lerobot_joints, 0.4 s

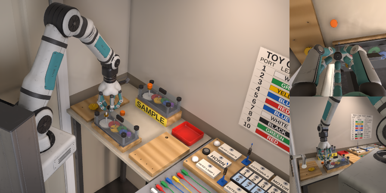R joints 3 26 115 0 39 169, 537 -25 894, 0 0 -100, -99 -13 0, 34, tips 0 -25 147, 24 -8 147, 15 20 147, -15 20 147, -24 -8 147. Torso joints 667. Base. Camera -640 -737 1928, 75 34 -58, 45 -89 7
{"j1.pos": 3.1, "j2.pos": 26.0, "j3.pos": 114.6, "j4.pos": 0.0, "j5.pos": 39.5, "j6.pos": 169.2, "grip.pos": 22, "thumb_x.pos": 0.0, "thumb_y.pos": -25.2, "thumb_z.pos": 146.9, "index_x.pos": 23.9, "index_y.pos": -7.9, "index_z.pos": 146.9, "middle_x.pos": 14.8, "middle_y.pos": 20.4, "middle_z.pos": 146.6, "ring_x.pos": -15.1, "ring_y.pos": 20.2, "ring_z.pos": 146.9, "little_x.pos": -23.9, "little_y.pos": -7.5, "little_z.pos": 146.9, "t1.pos": 666.7, "forward.pos": 0.0, "left.pos": 0.0, "turn_left.pos": 0.0}

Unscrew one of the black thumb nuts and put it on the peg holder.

{"j1.pos": 3.1, "j2.pos": 26.2, "j3.pos": 114.6, "j4.pos": 0.0, "j5.pos": 39.2, "j6.pos": 169.0, "grip.pos": 20, "thumb_x.pos": 0.0, "thumb_y.pos": -22.6, "thumb_z.pos": 146.9, "index_x.pos": 21.4, "index_y.pos": -6.9, "index_z.pos": 147.0, "middle_x.pos": 13.7, "middle_y.pos": 18.8, "middle_z.pos": 146.6, "ring_x.pos": -13.1, "ring_y.pos": 18.2, "ring_z.pos": 146.9, "little_x.pos": -21.4, "little_y.pos": -7.0, "little_z.pos": 146.9, "t1.pos": 666.8, "forward.pos": 0.0, "left.pos": 0.0, "turn_left.pos": 0.0}
